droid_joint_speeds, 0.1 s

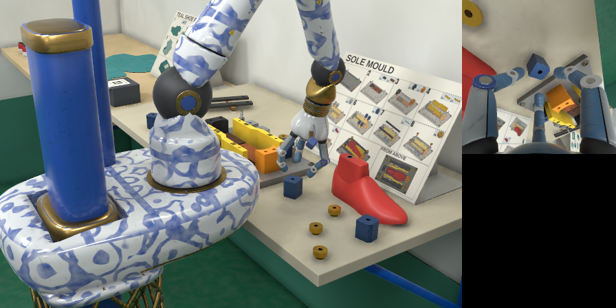R joints 15 29 16 129 12 30 -125, 382 56 904, -11 24 -97, -39 88 26, 54, tips 0 -35 147, 31 18 146, -30 17 147. Torso joints 591. Base. Camera -402 -961 1487, 47 79 -40, 86 -51 -1

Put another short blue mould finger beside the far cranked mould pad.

[-0.02, 0.26, 0.00, 0.03, -0.02, -0.28, -0.02, 0.62, 0.000, 0.000, 0.000, 0.000, 0.000, 0.000, 0.000, 0.000, 0.000, 0.001, 0.000, 0.000, 0.00]
